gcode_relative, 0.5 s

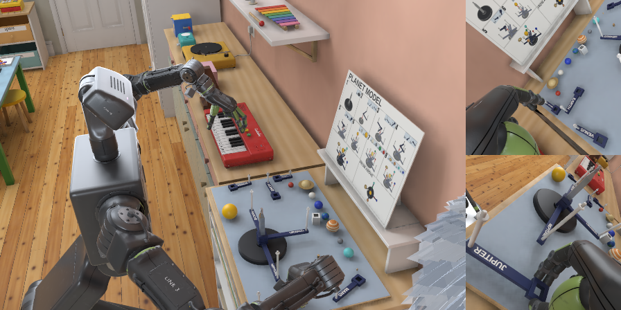R 445 -283 823, 1 0 -100, -5 100 0, 22, tips 15 28 124, 24 66 125, 6 66 125, -10 40 59, -21 40 54. L 393 310 1025, 0 0 -100, -90 43 0, 96, tips 15 12 123, 24 -105 124, 6 -106 125, -10 -40 66, -22 -39 60. Base. Camera 139 -1040 1802, 17 82 -54, 97 -23 -5

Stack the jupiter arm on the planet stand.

T1 G91 G1 X-0.1 Y0.0 Z18.1 A0.0 B0.0 C0.0 S8.0
T1 M100 (ring) -0.8 1.7 -2.2
T1 M100 (little) -0.3 1.0 -2.2
